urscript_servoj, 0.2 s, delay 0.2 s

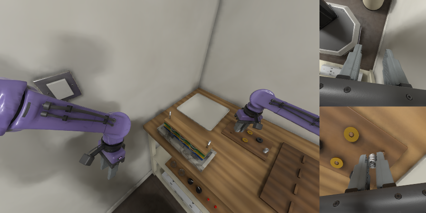R joints 115 72 57 92 -53 -96 53, 506 -448 916, 1 0 -100, 12 99 1, 16. L joints 161 1 24 128 0 -70 12, 315 178 962, -29 29 -91, 71 71 0, 39. Torso joints 725. Base. Head -3 43. Camera 133 -6 1447, 73 -4 -68, -5 -100 0
servoj([2.0114, 1.2579, 0.9915, 1.5971, -0.9312, -1.6809, 0.9165]) # right
rq_move(211) # right
servoj([2.8138, 0.0100, 0.4213, 2.2305, 0.0074, -1.2231, 0.2095]) # left
rq_move(149) # left
set_torso([0.725])
set_base([0.000, 0.000, 0.0000])
set_head([-0.0520, 0.7494])

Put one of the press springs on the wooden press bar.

servoj([2.0493, 1.0456, 1.0522, 1.6724, -0.8110, -1.7434, 1.2417]) # right
rq_move(224) # right
servoj([2.8121, 0.0091, 0.4212, 2.2311, 0.0058, -1.2197, 0.2093]) # left
set_torso([0.726])
set_base([0.000, 0.000, -0.0005])
